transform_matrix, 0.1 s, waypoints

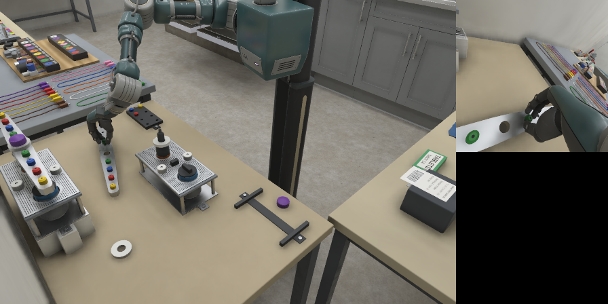R 617 -41 837, 4 -2 -100, 68 -73 5, 10, tips 15 32 124, 24 59 126, 6 57 125, -10 42 59, -22 41 53. Base. Camera 666 937 1458, -36 -71 -60, -89 46 -1
matrix: 0.732 0.680 0.044 0.617 0.681 -0.732 -0.024 -0.041 0.015 0.048 -0.999 0.837; gripper: 0.010; thumb: 0.015 0.032 0.124; index: 0.024 0.059 0.126; middle: 0.006 0.057 0.125; ring: -0.010 0.042 0.059; little: -0.022 0.041 0.053
base: 0.000 0.000 0.000

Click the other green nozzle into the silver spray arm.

matrix: 0.732 0.679 0.044 0.617 0.681 -0.732 -0.024 -0.041 0.015 0.047 -0.999 0.838; gripper: 0.000; thumb: 0.014 0.035 0.123; index: 0.024 0.056 0.125; middle: 0.006 0.055 0.124; little: -0.021 0.041 0.053
base: 0.000 0.000 -0.001
